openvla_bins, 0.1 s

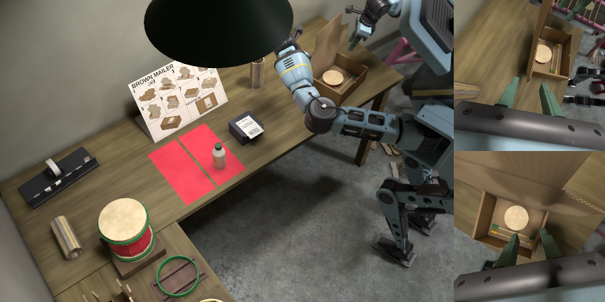R 513 -443 1987, -28 53 80, 19 -79 59, 40. L 293 -348 1881, 42 12 90, 75 51 -42, 40. Base. Camera 1531, -3 -59 -81

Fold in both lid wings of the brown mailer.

133 121 126 127 120 117 92 128 128 128 128 128 128 92 128 128 128
